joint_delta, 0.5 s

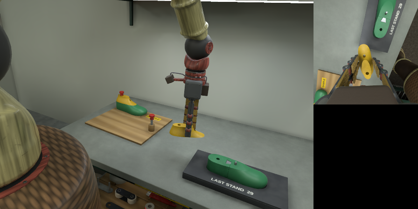R joints 5 21 36 90 1 33 55, 583 -43 129, 0 1 -100, -87 -48 0, 45. Torso joints 350. Camera -13 -398 495, 70 60 -38, 66 -75 4

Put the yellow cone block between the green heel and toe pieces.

R637546484449490523577492
